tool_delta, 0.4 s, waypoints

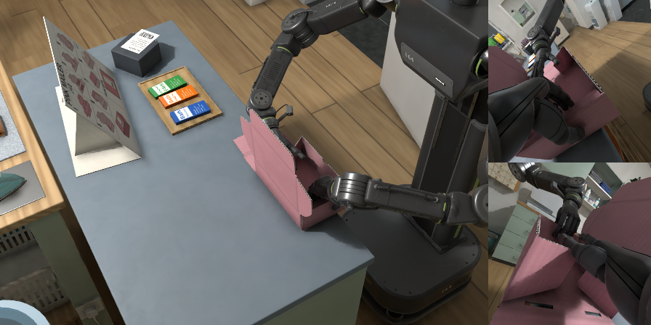R 63 1212 1052, 30 83 -47, 10 -51 -85, 41, tips 59 73 72, 29 122 78, 5 132 82, -20 124 79, -41 104 68. L 160 1183 912, 1 100 7, 53 6 -85, 37, tips 13 -15 104, 17 -63 105, 4 -66 105, -10 -63 102, -23 -63 92. Base. Camera 2089, -4 75 66, 100 5 0

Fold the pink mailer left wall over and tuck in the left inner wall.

R500494508499502501506t504495502i500500500m500500500r500500499l497496504 L502507514498504500489t500495500i500506499m500505500r500503500l500505500 B500500500
